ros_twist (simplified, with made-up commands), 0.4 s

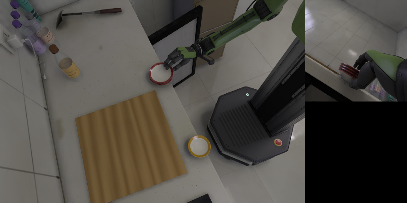R 460 -246 434, 90 17 -40, 39 8 92, 45, tips 15 17 125, 24 76 126, 6 77 125, -10 40 66. Base. Camera 631 269 1254, -4 -43 -90, -93 34 -11

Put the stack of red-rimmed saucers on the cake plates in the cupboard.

twist: {linear: {x: 0.045, y: 0.011, z: -0.005}, angular: {x: 0.00, y: 0.01, z: -0.09}}
gripper: {position: 0.037}
thumb: {thumb_x: 0.000, thumb_y: 0.007, thumb_z: 0.000}
index: {index_x: 0.000, index_y: -0.011, index_z: 0.000}
middle: {middle_x: 0.000, middle_y: -0.011, middle_z: -0.001}
ring: {ring_x: 0.000, ring_y: 0.000, ring_z: 0.000}
cmd_vel: {linear: {x: 0.000, y: 0.000}, angular: {z: 0.000}}
